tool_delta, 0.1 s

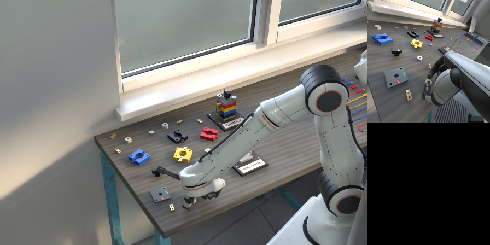R 29 1119 1108, -20 97 14, 46 -4 89, 5, tips 25 46 155, 26 84 157, 9 61 95, -14 57 86, -30 57 77. Base. Camera 1128, 0 59 81, 100 0 0

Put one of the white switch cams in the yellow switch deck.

R500500500500500500495t501510496i501491496m500500496r500501496l500501498
